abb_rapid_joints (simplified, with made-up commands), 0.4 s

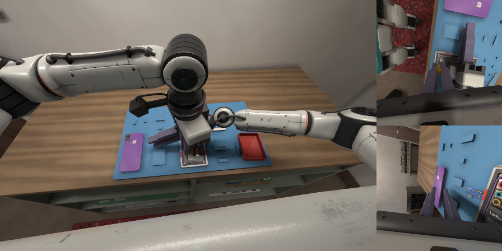R joints 58 38 -89 102 -67 24 -148, 408 78 55, 4 90 -43, -2 -43 -90, 20. L joints 87 8 -83 108 89 -97 -154, 330 -31 134, 0 0 -100, 96 28 0, 10. Torso joints 409. Base. Head -8 54. Camera 142 -10 507, 58 -8 -81, -13 -99 0
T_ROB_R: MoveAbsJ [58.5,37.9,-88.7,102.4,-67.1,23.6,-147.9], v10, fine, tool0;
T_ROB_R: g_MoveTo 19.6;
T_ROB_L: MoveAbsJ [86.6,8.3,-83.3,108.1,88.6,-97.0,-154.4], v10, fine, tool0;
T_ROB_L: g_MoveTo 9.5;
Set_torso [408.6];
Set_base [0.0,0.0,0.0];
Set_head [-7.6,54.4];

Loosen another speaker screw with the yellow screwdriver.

T_ROB_L: MoveAbsJ [86.7,8.5,-83.1,108.2,88.9,-97.2,-154.4], v10, fine, tool0;
T_ROB_L: g_MoveTo 0.0;
Set_head [-7.7,54.4];
